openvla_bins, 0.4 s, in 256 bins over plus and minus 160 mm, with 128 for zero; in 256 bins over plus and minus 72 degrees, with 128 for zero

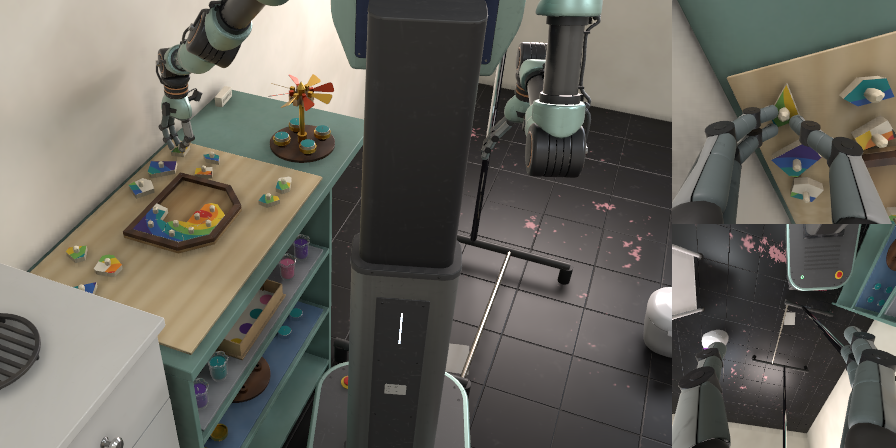R 414 -162 1768, -1 78 63, -100 -7 7, 126, tips 0 -75 146, 12 74 147, -12 74 147. L -410 -207 2016, -9 79 60, 77 44 -47, 12, tips 0 15 146, 12 -15 147, -12 -14 147. Base. Camera 1955, 1 -78 -63

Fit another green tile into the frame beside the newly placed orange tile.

128 128 128 128 128 128 255 128 128 128 128 128 128 128 128 128 128 127 127 128 128 128 0 128 127 128 128 129 128 128 133 128 128 128 128
